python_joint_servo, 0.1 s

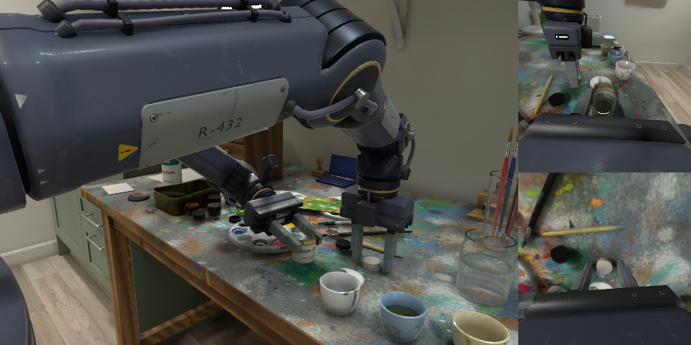R joints -1 82 15 32 -37 71 -170, 679 -120 17, 0 0 -100, 12 -99 0, 46. L joints 10 85 14 49 40 67 56, 608 -27 42, -8 -95 -31, -100 8 0, 43. Torso joints 506. Camera 139 -419 327, 65 72 -25, 74 -67 -1
right.servo_j([-0.025, 1.437, 0.254, 0.563, -0.639, 1.245, -2.961])
right.gripper.move(0.046)
left.servo_j([0.182, 1.481, 0.241, 0.851, 0.700, 1.171, 0.974])
left.gripper.move(0.043)
torso.move(0.506)

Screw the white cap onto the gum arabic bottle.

right.servo_j([-0.025, 1.437, 0.254, 0.562, -0.640, 1.244, -2.961])
left.servo_j([0.182, 1.481, 0.241, 0.851, 0.699, 1.170, 0.972])
left.gripper.move(0.033)
